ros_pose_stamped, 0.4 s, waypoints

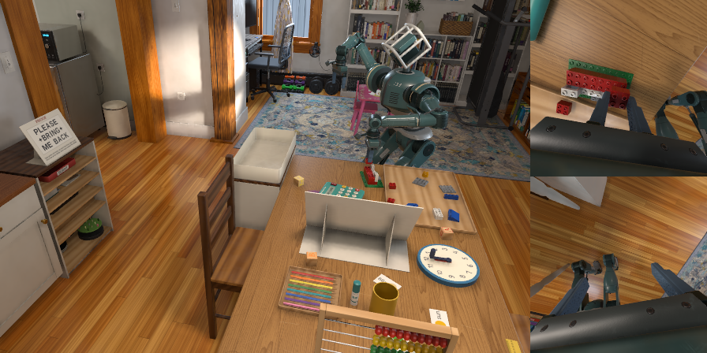R 321 -266 1054, 0 0 -100, 0 -100 0, 110. L 462 363 843, 0 0 -100, -37 -93 0, 30. Base. Camera 1613 1900 1768, -30 -82 -49, -94 34 1
right_pose: {position: {x: 0.3206, y: -0.2660, z: 1.0543}, orientation: {x: -1.000, y: 0.000, z: 0.000, w: 0.000}}
right_gripper: {position: 0.1100}
left_pose: {position: {x: 0.4618, y: 0.3633, z: 0.8429}, orientation: {x: 0.982, y: -0.188, z: -0.002, w: 0.000}}
left_gripper: {position: 0.0305}
base: {forward: 0.0000, left: 0.0000, turn_left: 0.000}

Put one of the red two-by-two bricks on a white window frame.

left_pose: {position: {x: 0.4627, y: 0.3630, z: 0.8354}, orientation: {x: 0.982, y: -0.188, z: -0.002, w: 0.000}}
left_gripper: {position: 0.0198}
base: {forward: 0.0002, left: 0.0001, turn_left: 0.000}
